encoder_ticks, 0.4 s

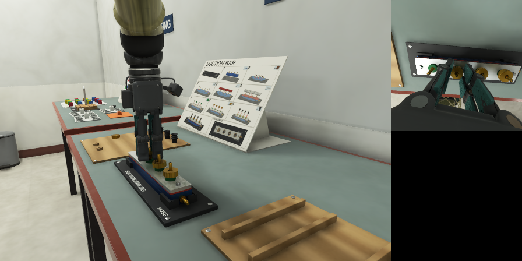R joints 122 42 47 117 -76 -63 -100, 653 -182 848, -1 0 -100, -30 -95 0, 24. Torso joints 552. Camera 421 -679 1019, 57 79 -24, 81 -59 -2
3436,2523,2585,3378,1185,1334,909,24,552

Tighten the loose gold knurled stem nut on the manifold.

3468,2497,2539,3378,1207,1371,1454,0,553
